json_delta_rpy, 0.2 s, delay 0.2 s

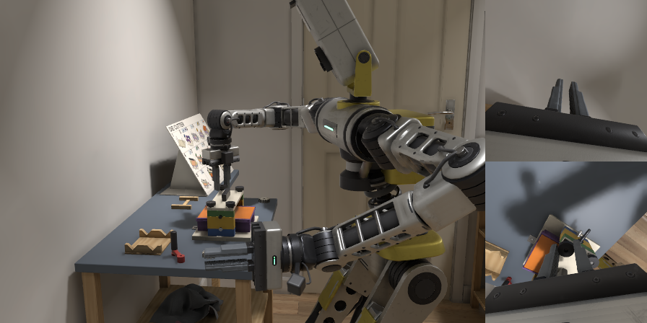R 362 -317 116, 0 0 -100, -86 -51 0, 27. L 429 369 169, 100 0 0, 0 0 100, 13. Base. Camera 457 1155 511, -11 -97 -21, -99 11 -2

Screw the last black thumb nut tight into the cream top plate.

{"right": {"rotation": {"roll": 0.0, "pitch": 0.0, "yaw": -24.5}, "grip": 0.00}}
